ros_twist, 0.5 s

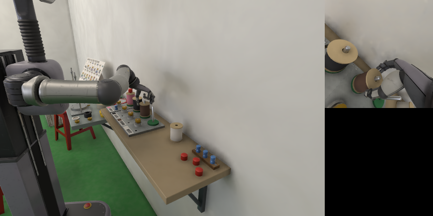R 467 152 92, 2 -3 -100, 95 31 1, 58, tips 12 4 105, 20 75 105, 5 75 105, -8 36 47. Base. Camera 491 -835 462, 7 92 -38, 100 -7 -1

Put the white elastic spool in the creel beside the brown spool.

twist: {linear: {x: 0.098, y: -0.166, z: 0.045}, angular: {x: 0.03, y: 0.02, z: -0.19}}
gripper: {position: 0.069}
thumb: {thumb_x: 0.000, thumb_y: 0.000, thumb_z: 0.000}
index: {index_x: 0.000, index_y: 0.000, index_z: 0.000}
middle: {middle_x: 0.000, middle_y: 0.000, middle_z: 0.000}
ring: {ring_x: 0.000, ring_y: -0.002, ring_z: 0.008}
cmd_vel: {linear: {x: 0.000, y: 0.000}, angular: {z: 0.000}}
